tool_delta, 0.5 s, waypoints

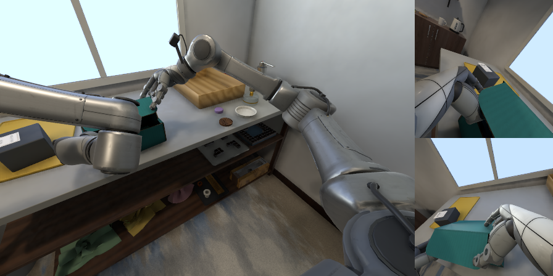R -190 234 482, -55 64 -54, -60 16 79, 52, tips 11 5 134, 16 99 135, 7 47 80, -11 43 71. L -343 292 370, -34 42 84, 93 0 38, 17, tips 15 -26 133, 16 -71 136, 7 -48 76, -11 -44 70. Base. Head -22 38. Camera 393, 0 62 78, 100 0 0

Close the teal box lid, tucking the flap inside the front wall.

R500500501500500500501t500499500i500500500m500500499r500500500 L491496467486496507496t501496501i500500500m500500503r500500501 B500500500
